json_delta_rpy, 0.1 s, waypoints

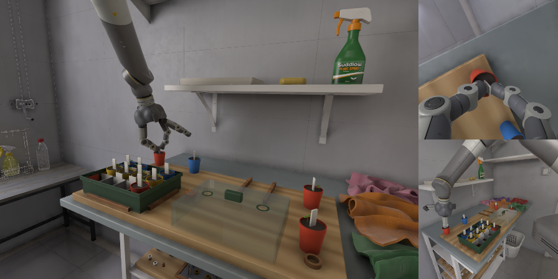R 490 557 102, 27 19 -94, 94 15 30, 4, tips 0 -14 176, 30 123 159, 0 13 178, -30 124 157. Base. Camera 326 -269 294, 42 89 -19, 91 -42 3

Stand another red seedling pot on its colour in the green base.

{"arm": {"position": {"x": 0.4, "y": 0.0, "z": 0.1}, "grip": 0.00, "thumb": {"thumb_x": 0.0, "thumb_y": 4.6, "thumb_z": -1.2}, "index": {"index_x": 0.0, "index_y": 0.6, "index_z": -0.8}, "middle": {"middle_x": 0.0, "middle_y": -7.1, "middle_z": -2.5}, "ring": {"ring_x": 0.0, "ring_y": -1.9, "ring_z": 1.4}}, "base": {"forward": -0.1, "left": 0.0, "turn_left": 0.0}}
